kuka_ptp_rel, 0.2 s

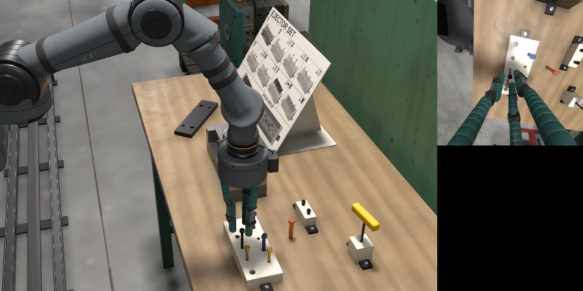R joints 15 -1 60 91 -8 34 12, 608 -142 96, 0 0 -100, 59 81 0, 26. Torso joints 939. Base. Camera 336 -1077 966, 19 80 -56, 97 -25 -2

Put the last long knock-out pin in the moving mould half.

PTP_REL {A1 -0.06, A2 0.04, A3 0.87, A4 -0.22, A5 0.21, A6 -0.80, A7 0.23}
